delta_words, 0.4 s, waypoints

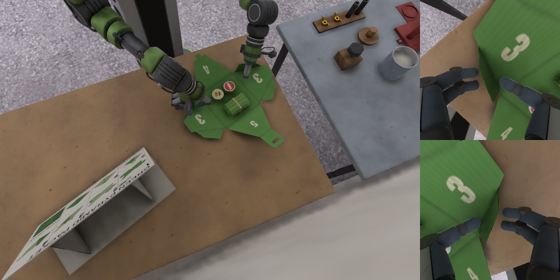R -58 872 397, -10 99 0, -99 -10 0, 32, tips 0 -24 127, 12 27 130, -12 24 129. L 165 871 569, 3 99 10, -25 10 -96, 32, tips 0 24 127, 12 -26 130, -12 -24 130. Base. Camera 1655, 2 96 29, 100 -2 0

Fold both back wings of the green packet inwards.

R right 10 up 48 near 20 tipaway 1 ccw 13 tipright 7 open 6t500495502i500500500m500502501 L right 17 up 48 near 14 tipnear 7 cw 12 tipleft 3 open 7t500504502i500499500m500497501 B500500500
